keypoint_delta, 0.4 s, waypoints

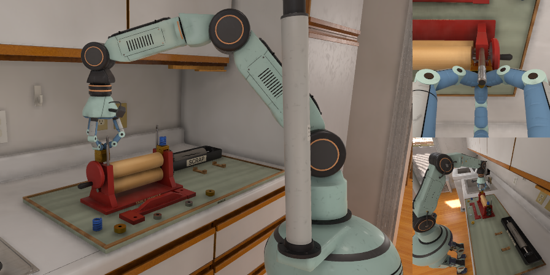R -281 246 959, 1 100 0, -94 1 -34, 6, tips 0 -11 131, 10 6 132, -10 5 131. Base. Camera 426, 1 21 98, 100 -4 0

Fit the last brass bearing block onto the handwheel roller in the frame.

R501503500492501494504500499t500508495i488494491m511494492
